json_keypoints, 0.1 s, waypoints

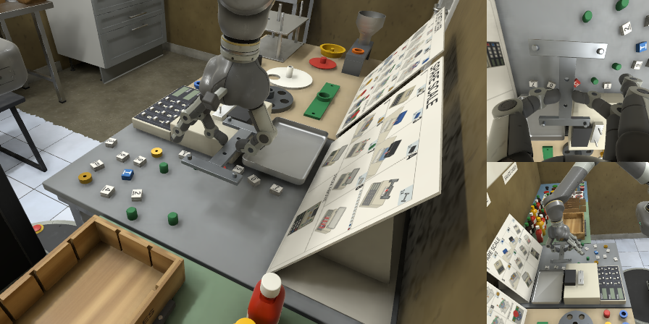R 596 258 104, -4 0 -100, -100 -7 4, 18, tips 0 -24 159, 30 100 174, 0 17 160, -30 108 170. Camera 847 -178 470, -35 69 -63, 86 50 7
{"arm": {"points": [600.8, 258.5, 223.7, 614.8, 259.5, 103.1, 577.1, 257.0, 104.6], "thumb": [0.0, -24.3, 158.6], "index": [30.3, 100.0, 174.3], "middle": [0.0, 16.8, 160.5], "ring": [-30.3, 108.3, 170.1]}}

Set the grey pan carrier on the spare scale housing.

{"arm": {"points": [567.2, 309.5, 230.7, 572.3, 309.9, 110.3, 548.9, 308.4, 111.6], "thumb": [0.0, -14.2, 153.4], "index": [30.3, 98.9, 174.9], "middle": [0.0, 2.0, 152.5], "ring": [-30.3, 108.1, 170.0]}}
